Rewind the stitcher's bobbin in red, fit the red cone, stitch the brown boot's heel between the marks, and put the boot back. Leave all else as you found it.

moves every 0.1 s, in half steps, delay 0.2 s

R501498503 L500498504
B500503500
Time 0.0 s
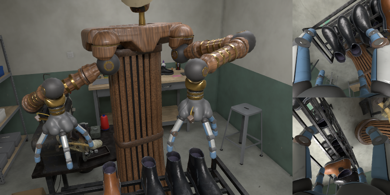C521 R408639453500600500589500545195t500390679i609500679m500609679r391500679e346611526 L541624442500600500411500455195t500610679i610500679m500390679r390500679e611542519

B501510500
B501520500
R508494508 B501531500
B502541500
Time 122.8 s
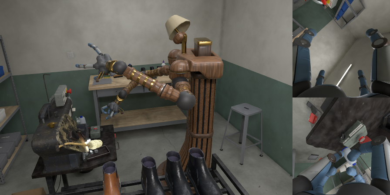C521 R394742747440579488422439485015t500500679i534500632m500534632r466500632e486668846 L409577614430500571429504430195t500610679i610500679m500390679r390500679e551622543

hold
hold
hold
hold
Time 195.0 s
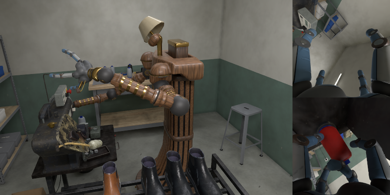C521 R280743686444567451449426456039t500415679i548500679m500474614r452500680e409691775 L386577563416500554447504416195t500610679i610500679m500390679r390500679e540622526

Ri489500499r511500499
Ri488500498r512500498
Ri487500497r513500497
Ri487500497r514499496
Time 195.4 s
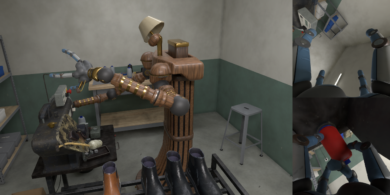C521 R280743686444567451449426456039t500415679i540500681m500474614r461500681e409691774 L386577563416500554446504416195t500610679i610500679m500390679r390500679e540622526

hold
hold
R504490502r513500496
R504480502
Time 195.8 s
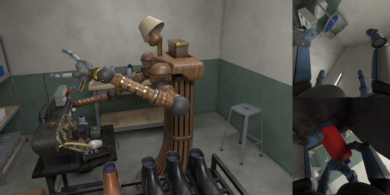C521 R280743686444567451449426456039t500415679i539500682m500474614r462500682e409691775 L386577563416500554446504416195t500610679i610500679m500390679r390500679e540622526

R501454503
R501432503
R501418503
R504416502e482464512
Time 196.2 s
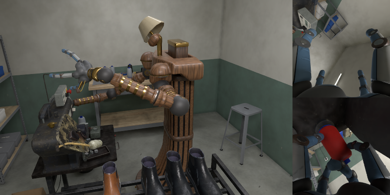C521 R279737686444567451449426456039t500415679i539499682m500474614r462499682e408690776 L386577563416500554446504416195t500610679i610500679m500390679r390500679e540622526

R504422502
R502432510
R509450545
R518466588
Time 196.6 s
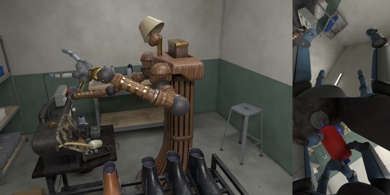C521 R280721686444567451449426456039t500415679i539499682m500474614r462499682e406684779 L386577563416500554446504416195t500610679i610500679m500390679r390500679e540622526

R525482610e532514574
R527492611e535514571
R528502609e539518566
R526512598e540522556
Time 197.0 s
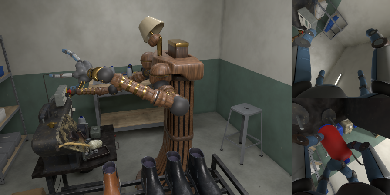C521 R284714704444567452449426456039t500415679i540499682m500474614r462499682e410685791 L386577564416500554446504416195t500610679i610500679m500390679r390500679e540622526

R518516562
R508516523
hold
R502504501
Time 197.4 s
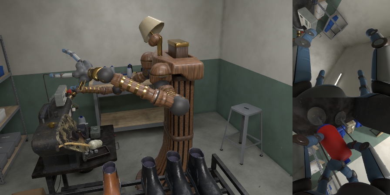C521 R288717720444567451449426456039t500415679i539499682m500474614r462499682e418689803 L386577564416500554446504416195t500610679i610500679m500390679r390500679e540622526

hold
hold
hold
hold
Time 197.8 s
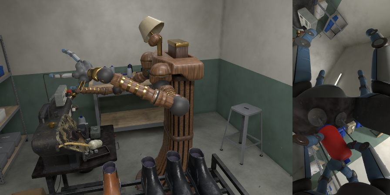C521 R288718720444567451449426456039t500415679i539499682m500474614r462499682e418690803 L386577563416500554446504416195t500610679i610500679m500390679r390500679e540622526

hold
R503500503
R502506505
R502520505
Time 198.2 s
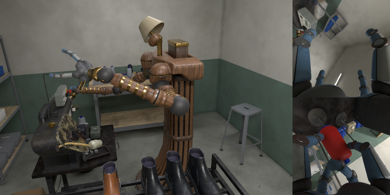C521 R288718720444567451449426456039t500415679i539499682m500474614r462499682e418690803 L386577563416500554446504416195t500610679i610500679m500390679r390500679e540622526

R502534505
R503550503
R502562501
R502568501e509520484
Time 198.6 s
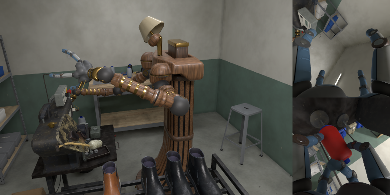C521 R288724721444567451449426456039t500415679i539499682m500474614r462499682e420692802 L386577563416500554447504416195t500610679i610500679m500390679r390500679e540622526

R503564503e508518486
R502546505e505514489
R504528502
R502514501
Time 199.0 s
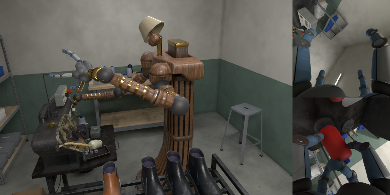C521 R288739721444567451449426456039t500415679i539499682m500474614r462499682e422697799 L386577563416500554447504416195t500610679i610500679m500390679r390500679e540622526

R504508502
R503502503
hold
R501496503
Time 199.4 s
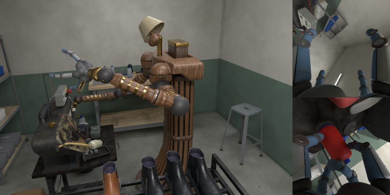C521 R288743721444567451449426456039t500415679i540499682m500474614r462499682e423699798 L386577563416500554447504416195t500610679i610500679m500390679r390500679e540622526

hold
hold
hold
hold
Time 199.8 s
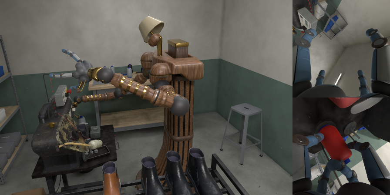C521 R288743721444567451449426456039t500415679i539499682m500474614r462499682e423699798 L386577563416500554447504416195t500610679i610500679m500390679r390500679e540622526

hold
R503496503
hold
hold
hold
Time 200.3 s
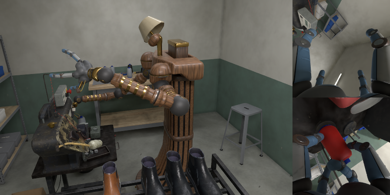C521 R288742721444567451449426456039t500415679i539499682m500474614r462499682e423699798 L386577563416500554447504416195t500610679i610500679m500390679r390500679e540622526

Ri510500500r490500500
Ri508500499r492500499
hold
Ri509500499r491500499
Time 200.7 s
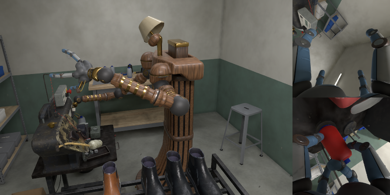C521 R288742721444567451449426456039t500415679i540499682m500474614r461498682e423699798 L386577563416500554447504416195t500610679i610500679m500390679r390500679e540622526

R502500501i506501499r493501499
Ri504501498
Rr497501499
hold
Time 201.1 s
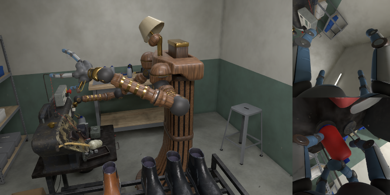C521 R288742721444567451449426456039t500415679i551499681m500474614r451499680e423699798 L386577563416500554447504416195t500610679i610500679m500390679r390500679e540622526

hold
hold
R516456513
R529416525502500501500
R537400537e512480548
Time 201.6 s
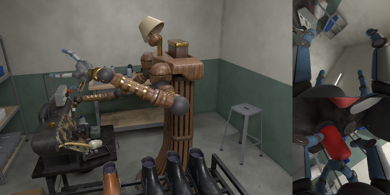C521 R289742721444567451449426456039t500415679i552500679m500474614r448500680e423699798 L386577563416500554447504416195t500610679i610500679m500390679r390500679e540622526

R541408541e514478549
R541414552e519482549
R540422560e523484549
R547440563e530492547
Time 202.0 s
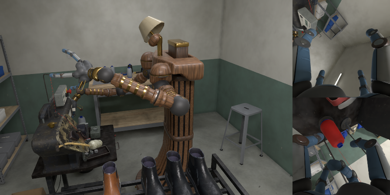C521 R296721729443567452449426456039t500415679i552500679m500474614r448500680e427696808 L386577564416500554446504416195t500610679i610500679m500390679r390500679e540622526

R554460562e542504544
R567490556e557522539
R578518552e573540533
R585534551e583550524
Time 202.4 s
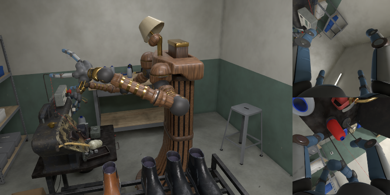C521 R307710741443567452450426456039t500415679i552500679m500474614r448500680e434695818 L386577564416500554446504416195t500610679i610500679m500390679r390500679e540622526

R587540552e590552518
R588540550e592552513
R585542546e590548507
R566540534e572538500
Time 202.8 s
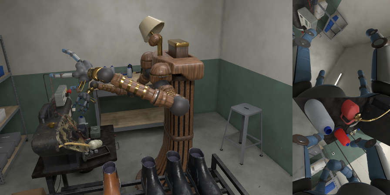C521 R325718752443567452450426456039t500415679i552500679m500474614r448500680e453706824 L386577564416500554446504416195t500610679i610500679m500390679r390500679e540622526

R541534521e545526495
R520522510e520512498
Re504502500
hold
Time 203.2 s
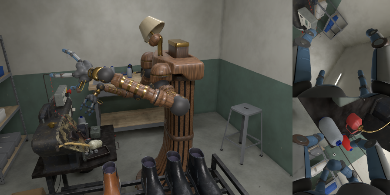C521 R337725758443567452450426456039t500415679i552500679m500474614r448500680e469715824 L386577564416500554447504416195t500610679i610500679m500390679r390500679e540622526

hold
hold
R496522494
R489546485
R484556480
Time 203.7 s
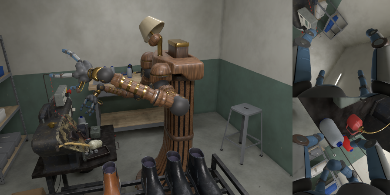C521 R338726758444567452449426456039t500415679i552500679m500474614r448500680e470715824 L386577564416500554446504416195t500610679i610500679m500390679r390500679e540622526

R485556483e497514481
R485556485e497512481
R486550488e495512481
R490536492e495508485
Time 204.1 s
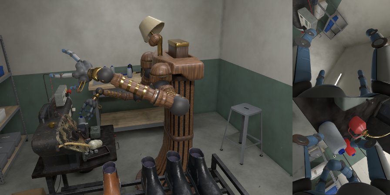C521 R334737754444567451449426456039t500415679i552500679m500474614r448500680e469719819 L386577563416500554447504416195t500610679i610500679m500390679r390500679e540622526

R497522497e499506491
R500510500e500502496
Re498500499
hold
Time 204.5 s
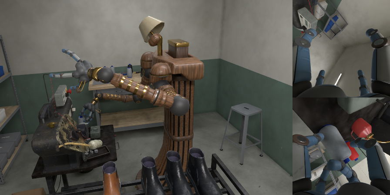C521 R332746752444567451450426456039t500415679i552500679m500474614r448500680e469720816 L386577564416500554447504416195t500610679i610500679m500390679r390500679e540622526

hold
Ri493500502r507500502
hold
Ri492500502r508500502
Ri489500500r511500500
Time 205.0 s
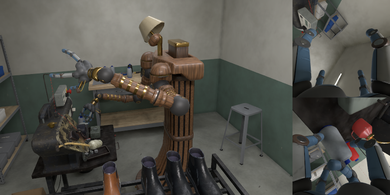C521 R332746752444567452449426456039t500415679i549500681m500474614r450500681e469721816 L386577564416500554447504416195t500610679i610500679m500390679r390500679e540622526

Ri488500498r512500498
Ri487500498r513500498
Ri488500497r514501497
Ri486500496r514501496
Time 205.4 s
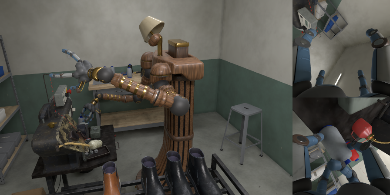C521 R332746752444567452449426456039t500415679i539500681m500474614r460500681e469721816 L386577564416500554447504416195t500610679i610500679m500390679r390500679e540622526

Ri486500495
Rr514500495
hold
Rr514499495
hold
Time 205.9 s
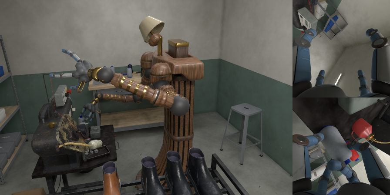C521 R332746752444567452449426456039t500415679i538500682m500474614r461501682e469721816 L386577564416500554446504416195t500610679i610500679m500390679r390500679e540622526

R502492501
R502478501
R497444497497500501500
R492410492
R491392490e451454529
R491392490e447448532
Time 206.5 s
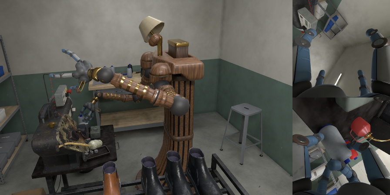C521 R331741751444567451449426456039t500415679i538499682m500474614r461498682e467719817 L386577564416500554447504416195t500610679i610500679m500390679r390500679e540622526

R490394487
R487398484
R479412474
R469426459
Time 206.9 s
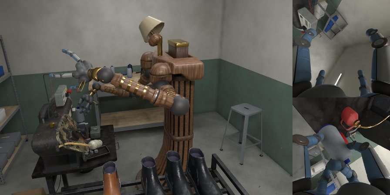C521 R329718749444567451449426456039t500415679i538499682m500474614r461498682e457709823 L386577564416500554447504416195t500610679i610500679m500390679r390500679e540622526

R458442441e424450485
R450454429e419450475
R447460424
R446466423
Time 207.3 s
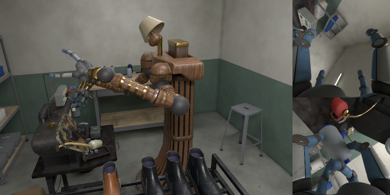C521 R322702739444567451449426456039t500415679i538499682m500474614r461498682e442698823 L386577564416500553447504416195t500610679i610500679m500390679r390500679e540622526

R445478425
R446496427
R446518427e448480443
R448536428
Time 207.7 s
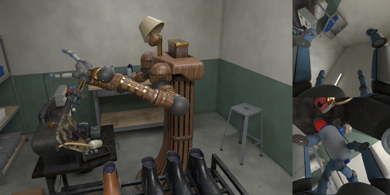C521 R309695722445567451449426456039t500415679i538499682m500474614r461499682e425689814 L386577564416500554447504416195t500610679i610500679m500390679r390500679e540622526

R447544430
R446548432
R446548432
R444548433
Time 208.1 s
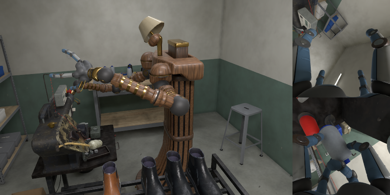C521 R296702706444567451449426456039t500415679i538499682m500474614r461499682e415686801 L386577563416500553447504416195t500610679i610500679m500390679r390500679e540622526

R444546433e462478421
R448544439
R466534466
R490524494
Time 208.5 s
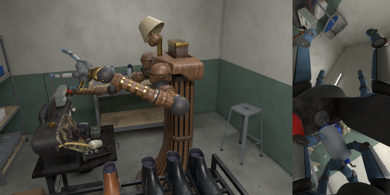C521 R283712690445567451449426456039t500415679i538499682m500474614r461498682e406683785 L386577563416500553447504416195t500610679i610500679m500390679r390500679e540622526

R501510507
hold
hold
hold
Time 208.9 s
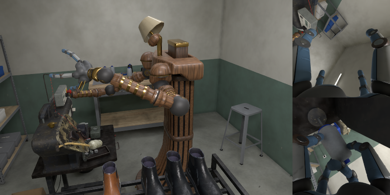C521 R279717685444567451449426456039t500415679i538499682m500474614r461499682e404682779 L386577563416500554446504416195t500610679i610500679m500390679r390500679e540622526

hold
R503498503
hold
hold
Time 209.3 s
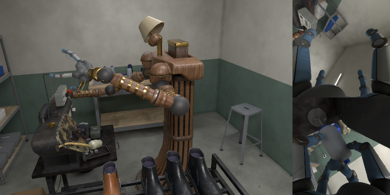C521 R279718685444567451450425456039t500415679i538499682m500474614r461499682e405682779 L386577563416500554447504416195t500610679i610500679m500390679r390500679e540622526

hold
R503502503
R503508503
R503522503
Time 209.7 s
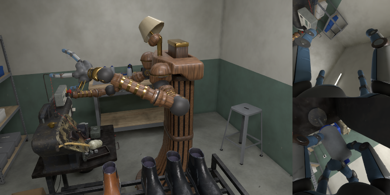C521 R279718685444567451450425456039t500415679i538499682m500474614r461499682e405683779 L386577564416500554446504416195t500610679i610500679m500390679r390500679e540622526

R503534503
R503550503
R503560503
R504568502
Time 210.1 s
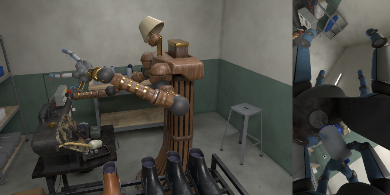C521 R279723686444567451449426456039t500415679i538499682m500474614r461499682e406685778 L386577563416500554447504416195t500610679i610500679m500390679r390500679e540622526

R502564501e504514480
R504548502
R502526505
R503512503
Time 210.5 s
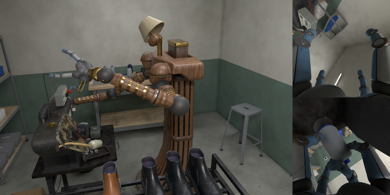C521 R279738685444567451450426456039t500415679i538499682m500474614r461499682e408690775 L386577563416500554447504416195t500610679i610500679m500390679r390500679e540622526

R503506503
hold
hold
hold
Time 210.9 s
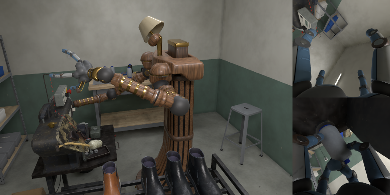C521 R279742686444567451450425456039t500415679i538499682m500474614r461499682e409691774 L386577563416500554447504416195t500610679i610500679m500390679r390500679e540622526

Ri509500500r490500500
Ri507500499r492500499
Ri507500499
Ri509500500r491500500
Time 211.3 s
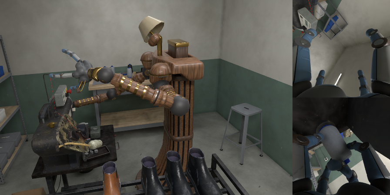C521 R279743686444567451450425456039t500415679i538499682m500474614r460498682e409691774 L386577563416500554446504416195t500610679i610500679m500390679r390500679e540622526

R502500501i509501499r494501499
Ri506501499
Rr498501498
R503498503i501501499
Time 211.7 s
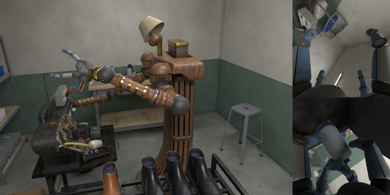C521 R279742686444567451450425456039t500415679i549499681m500474614r450499681e409691774 L386577563416500554446504416195t500610679i610500679m500390679r390500679e540622526

hold
hold
hold
Le497488501
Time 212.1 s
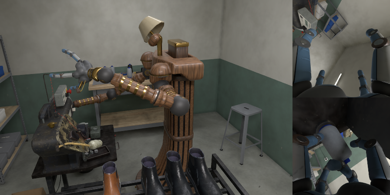C521 R279742686444567451450425456039t500415679i552500679m500474614r448499679e409691774 L386577563416500554446504416195t500610679i610500679m500390679r390500679e540622526

Le507470505
Le514458508
Le513452510
Le511450511
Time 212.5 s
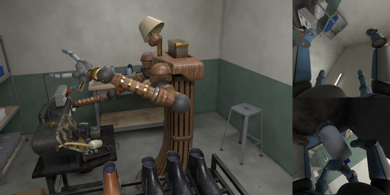C521 R279743686444567451450425456039t500415679i552500679m500474614r448499679e409692774 L386577563416500553447504416195t500610679i610500679m500390679r390500679e541619527

Le508452512
Le504452512
Le505452513
Le505452515
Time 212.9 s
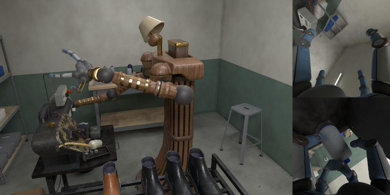C521 R279743686444567451450425456039t500415679i552500679m500474614r448499679e409691774 L386577564416500554446504416195t500610679i610500679m500390679r390500679e545608529

Le502452516
Le500454515
Le498454516
Le495468511
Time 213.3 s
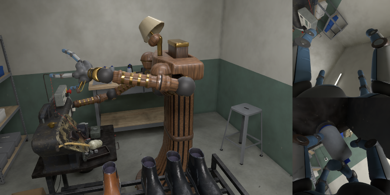C521 R279743686444567451450425456039t500415679i552500679m500474614r448499679e409692774 L386577563416500554447504416195t500610679i610500679m500390679r390500679e548598533

hold
hold
hold
hold
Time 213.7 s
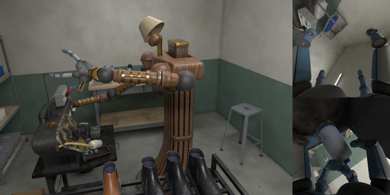C521 R279742686444567451450425456039t500415679i552500679m500474614r448499679e409691774 L386577563415500553447504416195t500610679i610500679m500390679r390500679e549591535

R514458514
R526420526
R535406534501500498500e504486554
R543412537e507486555
R551422543e516496559
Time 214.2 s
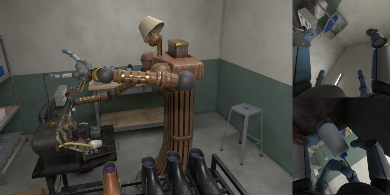C521 R281734688443567451450425457039t500415679i552500679m500474614r448499679e410691779 L386577563416500554447504416195t500610679i610500679m500390679r390500679e549591535

R557430550500498500500e525504560
R562436554e529506560
R563436557e530504558
R566438556e529502555
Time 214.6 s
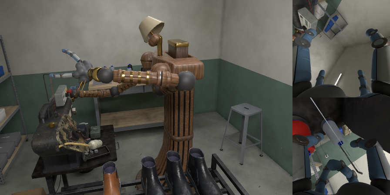C521 R292718697444567452449426456039t500415679i552500679m500474614r448500679e414691793 L386577563416500554447504416195t500610679i610500679m500390679r390500679e549591535

R564438555e529500551
R565440551e529498549
R569444546498498499500e531500545
R576450536495492502500e541512543
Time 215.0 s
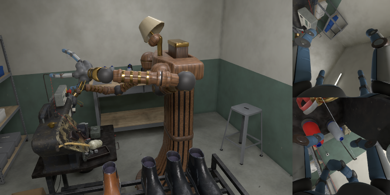C521 R306704709443567452450426456039t500415679i552500679m500474614r448499679e422692805 L386577563416500554446504416195t500610679i610500679m500390679r390500679e549591535

R582456526490484504500e548522540
R591462516486478507500e557534535
R596468508484476508500e563542526
R598470504484476508500e566542519
